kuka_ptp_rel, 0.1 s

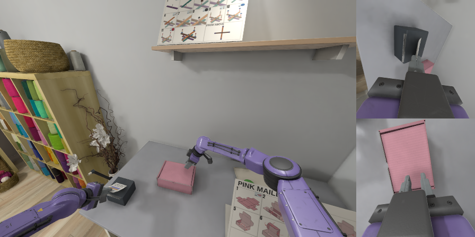R joints 94 43 70 68 -47 -64 -24, 663 -249 944, 25 35 -90, 85 -53 3, 28. L joints 94 58 67 101 -101 -30 121, 622 204 941, 60 -38 -71, 59 -38 71, 0. Torso joints 790. Base. Camera 139 -27 1539, 87 -26 -43, -29 -96 0

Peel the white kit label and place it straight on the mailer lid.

L: PTP_REL {A1 1.56, A2 0.08, A3 0.14, A4 0.33, A5 2.03, A6 -1.44, A7 -0.34}
L: GRIP(0.0)
